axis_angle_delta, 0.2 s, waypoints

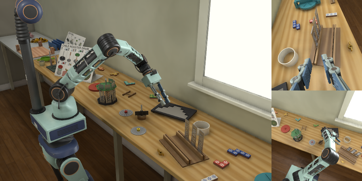R 536 -260 1072, 8 -70 -71, -99 -11 0, 28. Base. Camera -462 -1333 1809, 54 73 -42, 80 -60 -2

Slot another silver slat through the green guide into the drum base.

position: 0.6 -5.2 -0.2; rotation: 0.00 0.00 -1.00 6.0
base: 0.0 0.0 0.0
